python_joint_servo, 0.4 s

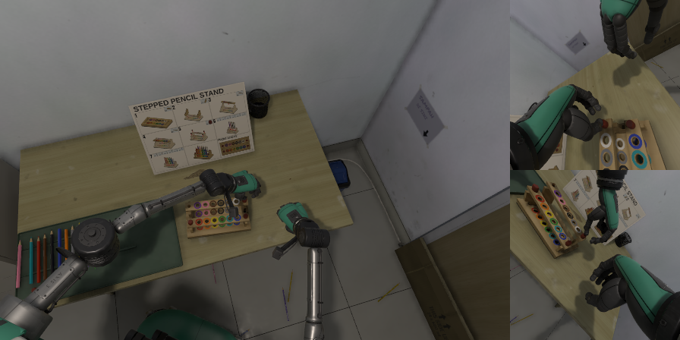R joints 48 36 -35 77 65 -66 -37, 604 -219 902, 10 -7 -99, 62 78 1, 24, tips 15 27 124, 21 66 125, 4 66 126, -13 67 122, -28 69 110. L joints 81 0 -94 35 89 -40 -5, 654 -57 875, 1 0 -100, -76 65 0, 15, tips 16 -35 122, 24 -65 125, 6 -65 125, -10 -40 66, -22 -39 60. Torso joints 295. Base. Camera 271 -229 1937, 41 16 -90, 37 -93 1
right.servo_j([0.831, 0.631, -0.605, 1.343, 1.134, -1.146, -0.649])
right.gripper.move(0.024)
right.move_thumb(0.015, 0.027, 0.124)
right.move_index(0.021, 0.066, 0.125)
right.move_middle(0.004, 0.066, 0.126)
right.move_ring(-0.013, 0.067, 0.122)
right.move_little(-0.028, 0.069, 0.110)
left.servo_j([1.410, -0.007, -1.646, 0.620, 1.549, -0.692, -0.095])
left.gripper.move(0.015)
left.move_thumb(0.016, -0.035, 0.122)
left.move_index(0.024, -0.065, 0.125)
left.move_middle(0.006, -0.065, 0.125)
left.move_ring(-0.010, -0.040, 0.066)
left.move_little(-0.022, -0.039, 0.060)
torso.move(0.295)
base.move(0.000, 0.000, 0.000)

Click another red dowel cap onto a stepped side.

right.servo_j([0.832, 0.633, -0.603, 1.348, 1.134, -1.149, -0.646])
right.move_thumb(0.016, 0.027, 0.124)
right.move_ring(-0.012, 0.066, 0.122)
left.servo_j([1.461, 0.081, -1.729, 0.784, 1.543, -0.669, 0.020])
left.gripper.move(0.026)
left.move_thumb(0.014, -0.024, 0.126)
left.move_index(0.024, -0.066, 0.125)
left.move_middle(0.006, -0.064, 0.125)
left.move_little(-0.021, -0.039, 0.059)
torso.move(0.294)
